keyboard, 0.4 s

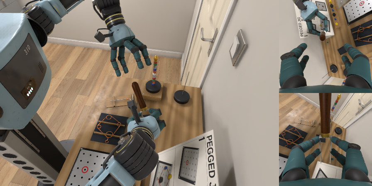R 27 475 302, 14 61 78, 92 -37 12, 24, tips 19 -20 130, 19 20 130, -19 20 130, -19 -20 130. L -22 373 433, 35 72 -59, -68 64 37, 93, tips 19 54 132, 19 -55 132, -19 -55 132, -19 54 131. Base. Camera 699, 0 76 65, 100 -1 0

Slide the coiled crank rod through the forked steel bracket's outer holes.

R> x15 L> a11 f34 w35 k1 q17 j15 x36 thumb 0 -18 -16 index 0 17 -13 middle 0 16 -12 ring 0 -18 -15
